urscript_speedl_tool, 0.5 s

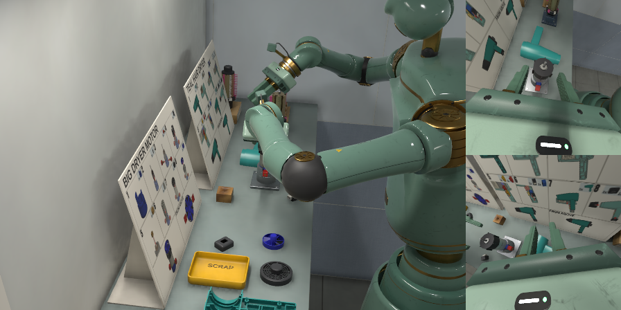R 81 673 1662, -74 61 -28, -35 0 94, 24. L 111 707 1453, 11 62 77, 99 0 -14, 57. Base. Camera 851, 1 46 89, 100 -3 0

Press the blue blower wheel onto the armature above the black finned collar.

speedl(in_tool([0.000, 0.000, 0.000, 0.00, 0.00, 0.00]), a=5) # right
rq_move(199) # right
speedl(in_tool([-0.154, 0.035, -0.124, 0.27, -0.08, -0.24]), a=5) # left
rq_move(112) # left
set_base([0.000, 0.000, 0.000])
